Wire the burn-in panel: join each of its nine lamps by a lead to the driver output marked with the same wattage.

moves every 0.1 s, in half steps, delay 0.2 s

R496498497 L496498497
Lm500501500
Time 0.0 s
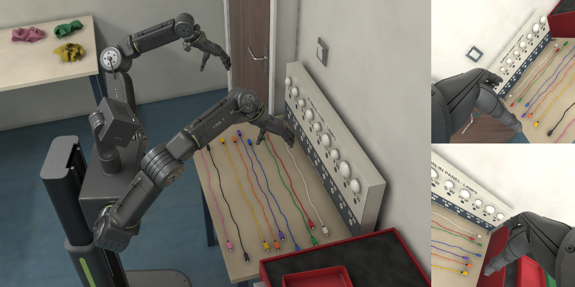C542 R535751526500600500600500501081t513490603i518589604m503590605r489590602l476588586e454728480 L488747628500600500400500499081t513510603i518411604m503410605r489410602l476412586e397734628

Li498500500m500516499r500509501l500502501
L498498498i497500500m500537488r500536496l502520506
Li496500500m501546468r502553473l505545497
Li497500500m502534464r502542457l506551473
Lm501514474r502518463l503530461
Ll501509472
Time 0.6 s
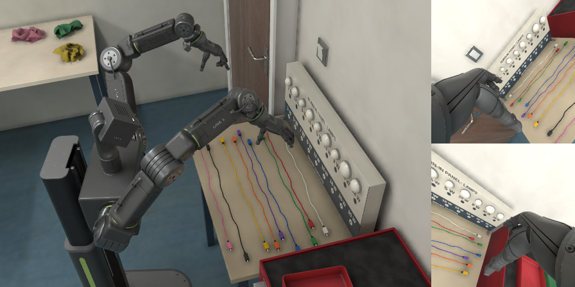C542 R535751526500600500600500501081t513490603i518589604m503590605r489590602l476588586e454728480 L488747628500600500400500499064t513510603i514411604m504456583r490459586l480448588e397734628

Lm500501495l500499487
Lm500500496r500500496l501500495
Rm500499500
Ri498500500m500484499r500491501l500498501 Lr500500498
Ri496500500m500463488r500464495l502480506
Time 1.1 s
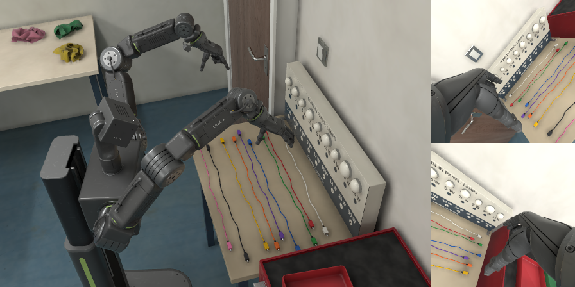C542 R535751526500600500600500501081t513490603i518589604m503590605r489590602l476588586e454728480 L488747628500600500400500499061t513511603i513411604m505463563r491467557l482467551e397734628

Ri496500500m501454468r502447472l505455497
Rm502466464r502458456l506449473
Rm501486474r502482464l503470461
Rl501491470
R498500498m500499495l500500489
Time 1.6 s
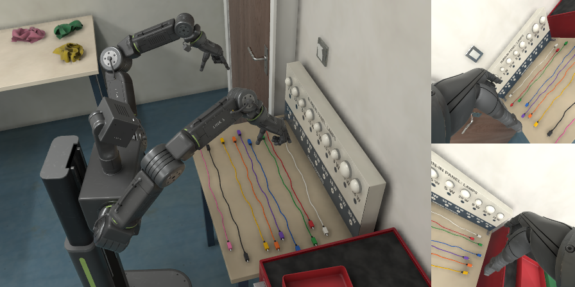C542 R535751526500600500600500501061t513490603i513588604m505538572r491534567l482534572e454728480 L488747628500600500400500499061t513511603i513411604m505463562r492467556l482468550e397734628

Rm500500496r500501496l501500496
R498496498 L496496497
R496488497r500500498e502490500 L496488497e502490500
R496476497e502478500 L496476497e502478500
R496464497e500462500 L498462498e502462500
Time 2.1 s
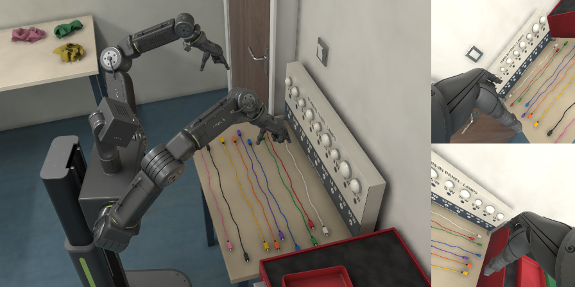C542 R535751526500600500600500501061t513489603i513588604m505537562r492534556l482532551e455728480 L488747628500600500400500499061t513511603i513411604m505463562r492467556l482468550e397734628

R496452497e502454502 L498452498e502452500
R496440497e503450505 L498440498e504446499
R498434498e505450507 L496434497e507442497
R498434498e503450507 L496434497e505444497
R498440498e503450505 L496438497e504444499
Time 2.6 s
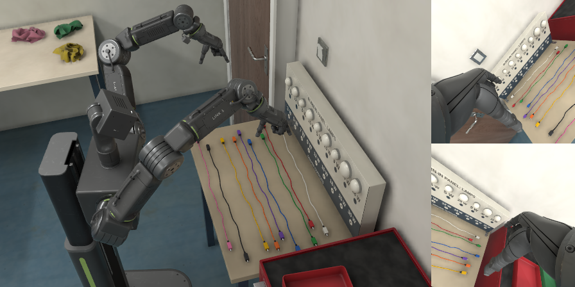C542 R535741526500600500600500501061t513489603i513588604m505537562r492533556l482532551e455720480 L488738628500600500400500499061t513511603i513411604m505463562r492467556l482468550e397726628

R496444497e502448502 L499444496e504446501
R497446495e502448502 L499444496e502446500
R497448495e502448500 L498448498e502448500
R499450496e502450500 L496448497e500450502
R498448498e502450500 L496448497e500450502
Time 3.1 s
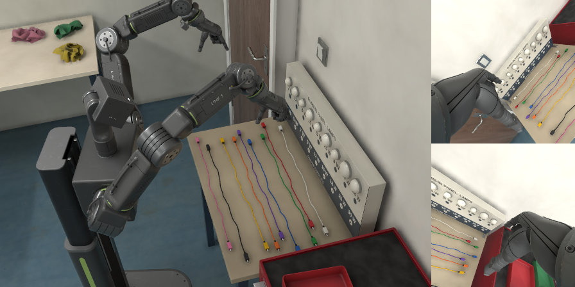C542 R535729526500600500600500501061t513489603i513588604m505537562r492533556l482532551e455709480 L488725628500600500400500499061t513511603i513411604m505463562r492467556l482468550e397714627

R496446497e502448502 L496446497e502448500
R496446497e502448502 L496448497e502448500
R496448497e502448502 L496446497e502448500
R496448497e502450502 L497446495e502448500
R496448497e502450502 L498446498e502448500
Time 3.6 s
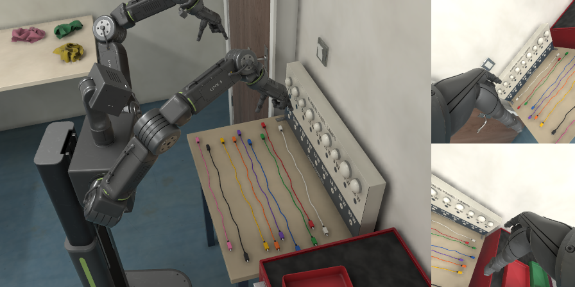C542 R535718526500600500600500501061t513489603i513588604m505537562r492533556l482532551e455698480 L488714628500600500400500499061t513511603i513411604m505463562r492467556l482468550e397703627

R496446497e502450502 L498446498e502448500
R498446498e502450502 L498446498e502448500
R498446498e502450502 L496446497e502448500
R496448497e502450502 L496448497e502448500
R497450495e502450500 L496450497e500450500
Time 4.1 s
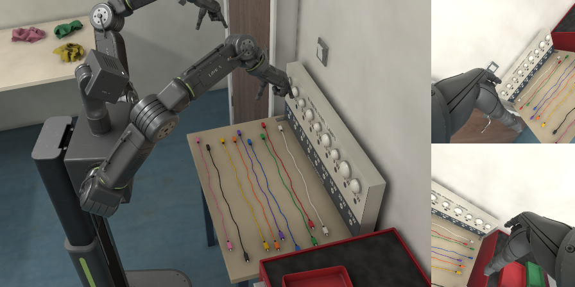C542 R535707526500600500600500501061t513489603i513588604m505537562r492533556l482532551e455686480 L488703628500600500400500499061t513511603i513411604m505463562r492467556l482468550e397692627

R497456495e500450498 L497456495e500452502
R497466495e501454496 L497464495e497458504
R496478497e500470498 Le499474504
hold
L498496498
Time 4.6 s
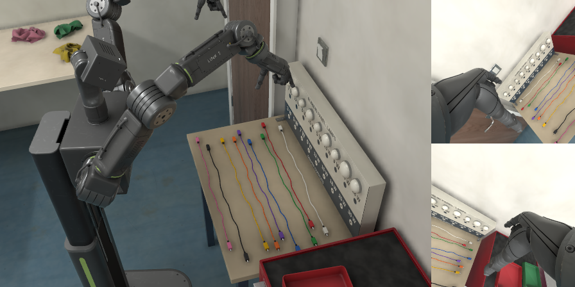C542 R535697526500600500600500501061t513489603i513588604m505537562r492533556l482532551e454675480 L488694628500600500400500499061t513511603i513411604m505463562r492467556l482468550e397681628

R498498498
hold
hold
hold
L496500497
L502510500500504500500
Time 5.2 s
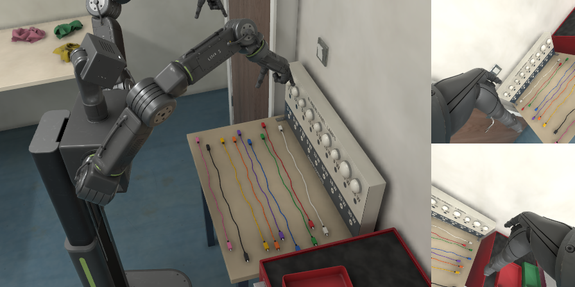C542 R535697526500600500600500501061t513489603i513588604m505537562r492533556l482532551e454674480 L488693628500600500400500499061t513511603i513411604m505463562r492467556l482468550e397680628

L512528504502510498500
L523550505502518498500e521536537
L535572507505526497500e530554555
L544594504505534495500e539576566
L551612497505542491500e542596573
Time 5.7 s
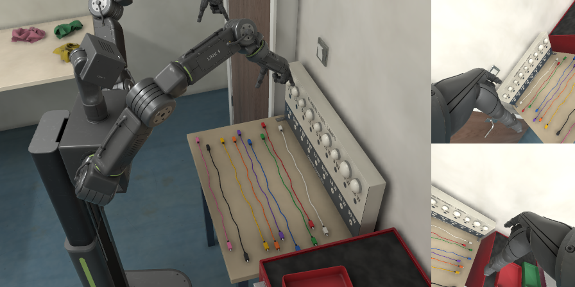C542 R535697526500600500600500501061t513489603i513588604m505537562r492533556l482532551e455674480 L491699629501600501400501506061t513511603i513411604m505463562r492467556l482468550e398682631

L555626486504548484500e548616574
L557634470503552476500e550638572
L557638454502554470500e549658564
L553638439503554464500e551676550
L548642430506552460500
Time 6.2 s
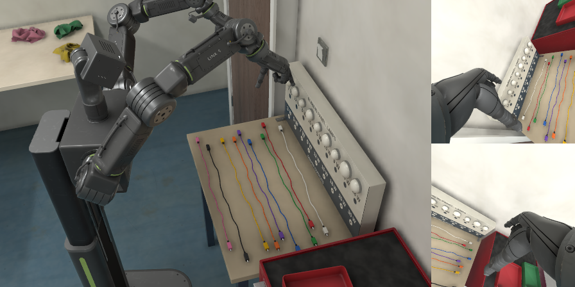C542 R535697526500600500600500501061t513489603i513588604m505537562r492533556l482532551e454674480 L503725627511599503408509538061t513511603i513411604m505463562r492467556l482468550e407703646

L537654425512550459500e539696512
L524672417522548461500e530702490
L507688408533546466500e521706469
L492694400543544470500e507694449
L477682392548544473500e498678433
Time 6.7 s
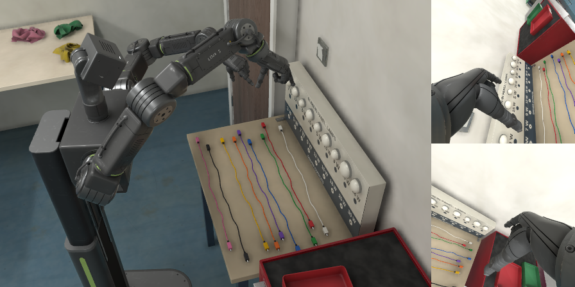C542 R535697526500600500600500501061t513489603i513588604m505537562r492533556l482532551e454674479 L514758613539592502434526571061t513511603i513411604m505463562r492467556l482468550e416742652

L468654388548540473500e489656424
L465620392542536474500e481634419
L466586400534528475500e479610422
L470558417527522478500e480586428
L477534434521516483500e484562443
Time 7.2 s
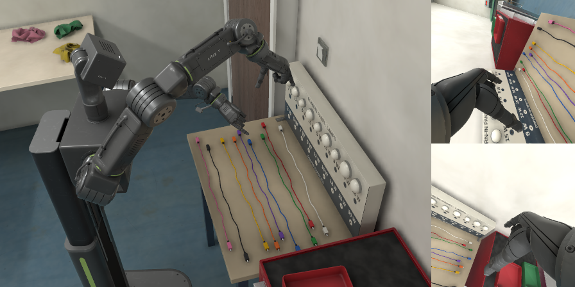C542 R535697526500600500600500501061t513489603i513588604m505537562r492533556l482532551e454674480 L510792591559579517463508592061t513511603i513411604m505463562r492467556l482468550e415779639

L484518455514510488500e490540460
L490508474507506493500e495522477
hold
hold
hold
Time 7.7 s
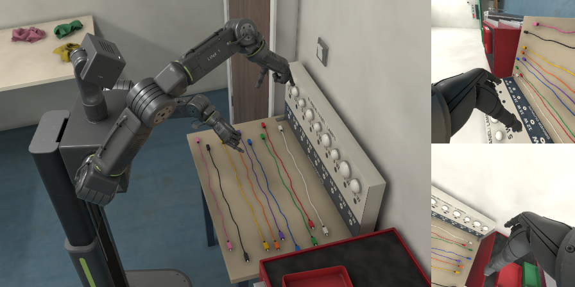C542 R535697526500600500600500501061t513489603i513588604m505537562r492533556l482532551e454674480 L507799580569570520472500596061t513511603i513411604m505463562r492467556l482468550e411792627

hold
hold
L497496495
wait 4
R498510498498498502500
R504540501493492505500
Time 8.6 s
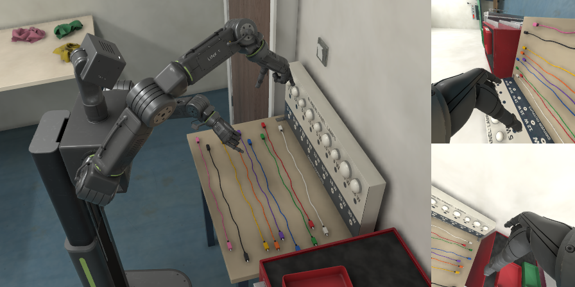C542 R535697526500600500600500501061t513489603i513588604m505537562r492533556l482532551e454674480 L506799579569570520473500596061t513511603i513411604m505463562r492467556l482468550e411793627

R511584506486482512500e540530492
R517632510479470517500e561550485
R514674518475458523500e580572479
R504706527472446524500e588594476
R487724534474434525500e595616473
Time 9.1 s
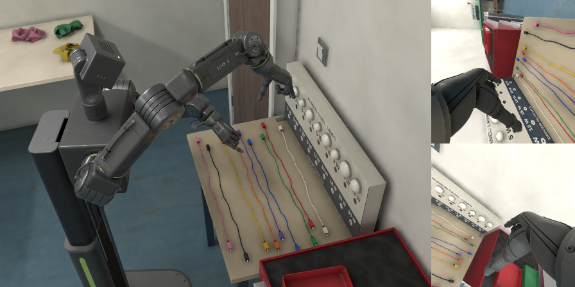C542 R537712527493599490599508512061t513489603i513588604m505537562r492533556l482532551e460678479 L506798580569570520473500596061t513511603i513411604m505463562r492467556l482468550e411793627

R469728544479426521500e593638469
R450720551488420516500e586656466
R439700558497418508500e570668462
R431672559508422501500e552672461
R431640555515428494500e534670462
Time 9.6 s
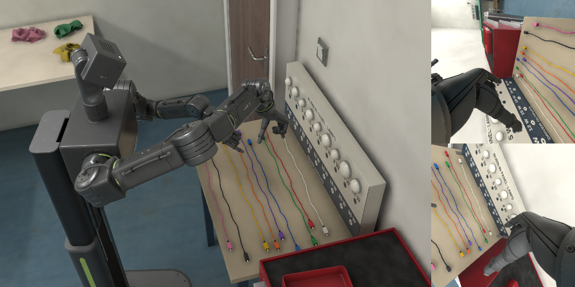C542 R533759536489594468578528556061t513489603i513588604m505537562r492533556l482532551e479702473 L506799580569570520473500596061t513511603i513411604m505463562r492467556l482468550e411793627

R439608548522440489500e516666462 Le502502498
R448580539523452483500e501650464
R460556529523464483500e490630468
R469538518519474482500e485606476
R480524509516484488500e486576484
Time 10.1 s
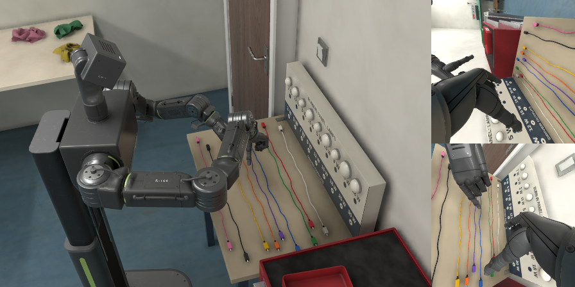C542 R520786547509597478545516588061t513489603i513588604m505537562r492533556l482532551e486737465 L506799579569570520473500596061t513511603i513411604m505463562r492467556l482468550e411793627

R487512504509492491500e490546488
R494504501e495522495
R496500499502498498500
hold
hold
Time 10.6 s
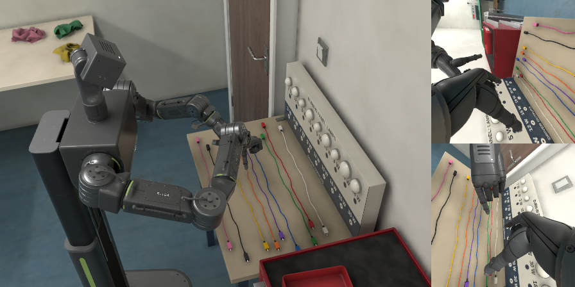C542 R517790550518598488537505593061t513489603i513588604m505537562r492533556l482532551e483752461 L506799579569570520473500596061t513511603i513411604m505463562r492467556l482468550e411793627

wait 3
R497498495
hold
hold
R496498497
hold
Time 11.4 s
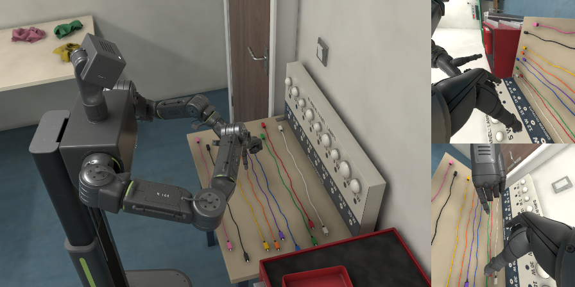C542 R517790550518598488536504593061t513489603i513588604m505537562r492533556l482532551e483753461 L506799579569570520473500596061t513511603i513411604m505463562r492467556l482468550e411793627

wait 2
R496500497500500498500
R494502499503498496500e494520497
R492506499507494491500e487542494
R490508499512492486500e477568489
R491510493515492480500e464588483
R497510481518496474500e451606479
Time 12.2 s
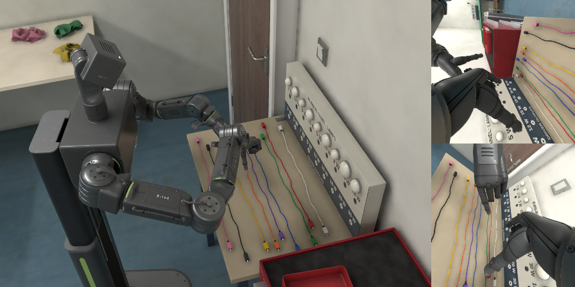C542 R517791550521597491534501594061t513489603i513588604m505537562r492533556l482532551e483756460 L506798580569570520473500596061t513511603i513411604m505463562r492467556l482468550e411793627

R503510462519502468500e433618474
R513514437515512464500e413626471
R520516406510522459500e393628468
R523522372502532458500e376624466
R519526337490542456500e360612464
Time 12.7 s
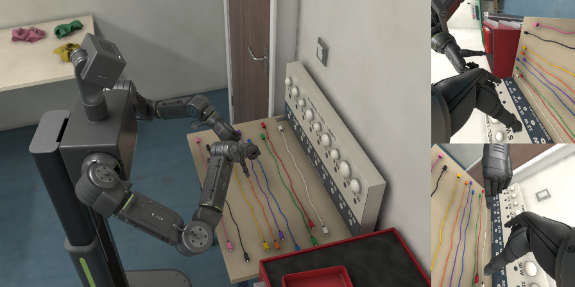C542 R518793544540591503533483593061t513489603i513588604m505537562r492533556l482532551e471777455 L506799580569570520473500596061t513511603i513411604m505463562r492467556l482468550e411793627

R510532307480550459500e350598464
R495534285467554463500e343578465
R476532274456556467500e343560467
R458522276449556474500e351540470
R443514290446552480500e362524474
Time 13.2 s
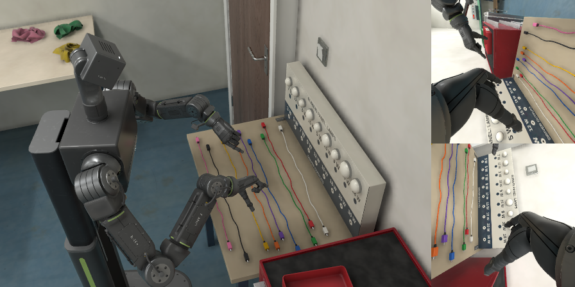C542 R522798506563575478554478581061t513489603i513588604m505537562r492533556l482532551e442800447 L506799579569570520473500596061t513511603i513411604m505463562r492467556l482468550e411793627

R436504315448546484500e380512479
R439496348453538489500e402504482
R448492385463528493500e427500489
R462492426474520496500e452500495
R477494460484512500500e476500501
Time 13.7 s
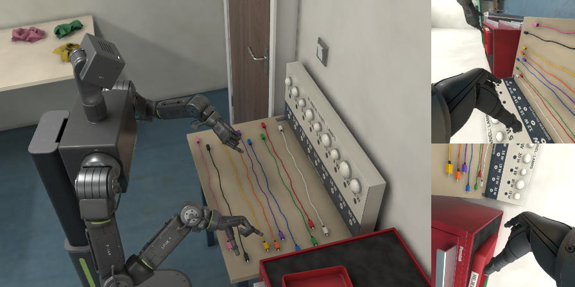C542 R511800464557551435577495564061t513489603i513588604m505537562r492533556l482532551e414806440 L506798579569570520473500596061t513511603i513411604m505463562r492467556l482468550e411793627

hold
hold
hold
hold
hold
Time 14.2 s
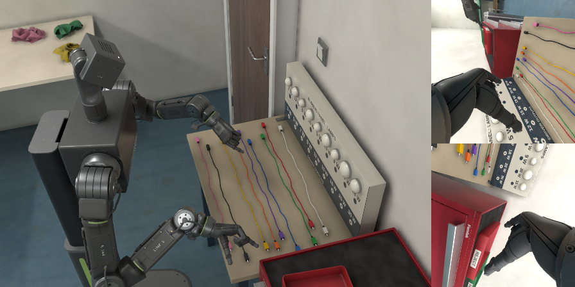C542 R508799457553544427581500559061t513489603i513588604m505537562r492533556l482532551e408805439 L506799579569570520473500596061t513511603i513411604m505463562r492467556l482468550e411793627

hold
hold
R498500502
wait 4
B504502502
B512507507
B524514514
